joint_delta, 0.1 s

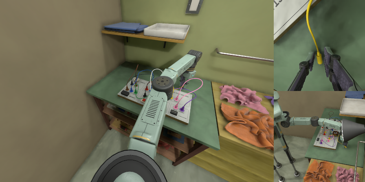R joints 27 93 80 33 95 93 -164, 746 -504 29, 2 -9 -100, 97 24 -1, 23. Torso joints 559. Base. Camera 237 -15 513, 72 -13 -69, -18 -98 0

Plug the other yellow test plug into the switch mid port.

R499495502503501496498500 B500500500
